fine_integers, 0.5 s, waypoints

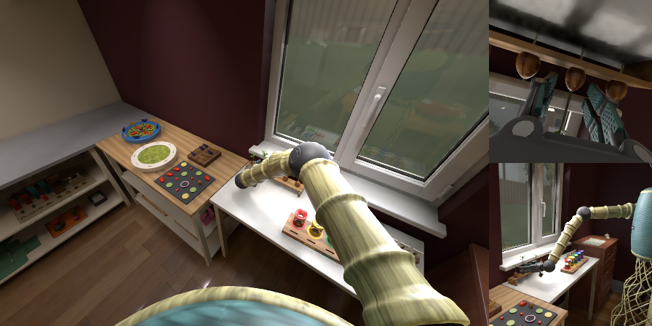R 982 104 889, 90 -33 -29, 34 94 0, 55. Base. Camera 132 19 1668, 73 17 -67, 23 -97 0
98162,10362,88852,3202,18459,-2435,5529,0,0,0

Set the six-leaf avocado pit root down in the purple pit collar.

98204,10461,88809,3123,18469,-2378,2760,-1,0,-2
